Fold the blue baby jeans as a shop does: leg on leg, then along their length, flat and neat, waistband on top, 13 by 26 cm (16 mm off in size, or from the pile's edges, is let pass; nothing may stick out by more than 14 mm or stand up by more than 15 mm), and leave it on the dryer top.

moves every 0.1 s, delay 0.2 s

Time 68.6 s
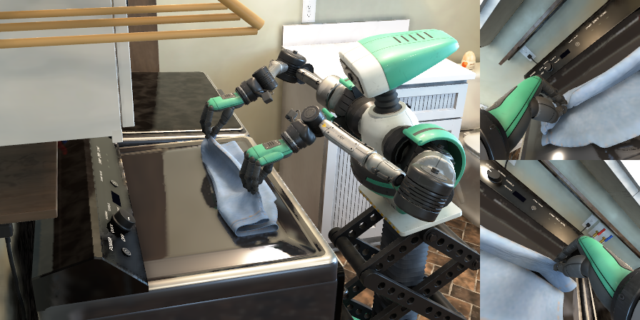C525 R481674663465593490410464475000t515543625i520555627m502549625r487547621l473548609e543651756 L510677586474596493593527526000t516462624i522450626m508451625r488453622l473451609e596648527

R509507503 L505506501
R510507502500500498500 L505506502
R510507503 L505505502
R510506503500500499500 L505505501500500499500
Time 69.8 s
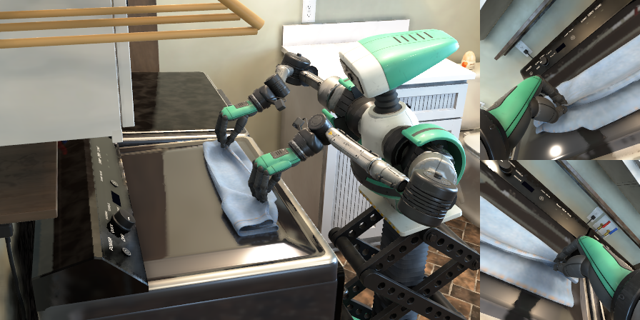C525 R492681666470595491408469474000t515543625i520555627m502549625r487547621l473548609e547654760 L515683587477597493593524527000t516462624i522450626m508451625r488453622l473451609e598650526

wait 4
R501499501 L501499500
R502499501501500499500 L502499500
R503498501
R503498501501500498500 L502499500
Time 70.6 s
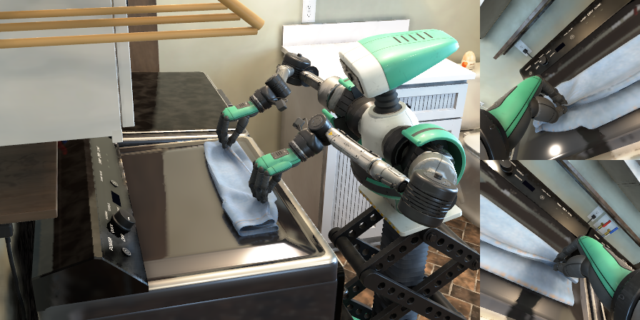C525 R492682666471595491408470474000t515543625i520555627m502549625r487547621l473548609e548655760 L516683587477597494593524527000t516462624i522450626m508451625r488453622l473451609e598650526

R503499502 L503499500
R504499502500500498500
R504499502500500498500 L503499501
R504499502501500498500
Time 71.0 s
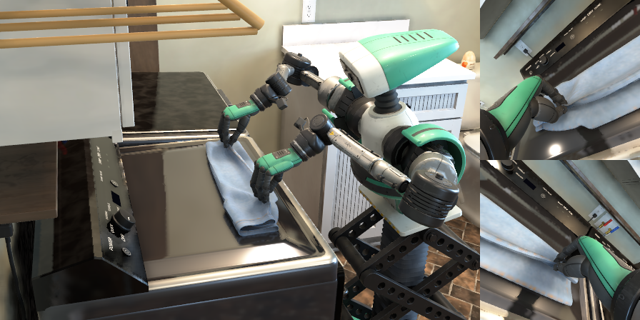C525 R494682667473596492408472474000t515543625i520555627m502549625r487547621l473548609e548654760 L517683587477597494593524527000t516462624i522450626m508451625r488453622l473451609e599650526

R504500502501500498500 L503500500
R504500501501500498500 L503501500
R504501501501500498500
R504501501501500498500 L502501501499500500500
